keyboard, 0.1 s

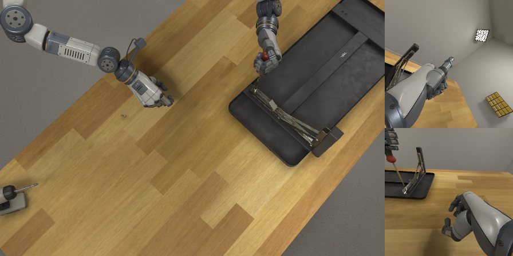R -111 1104 502, 52 83 21, 47 -7 -88, 9, tips 18 30 106, 18 64 108, 6 43 74, -10 40 66, -22 39 59. L 130 933 491, -72 2 -70, -70 2 72, 0, tips 66 -95 80, 22 -36 65, 5 -33 66, -12 -32 67, -28 -38 70. Camera 1205, -3 94 33, 100 3 0

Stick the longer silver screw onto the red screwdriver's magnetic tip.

-
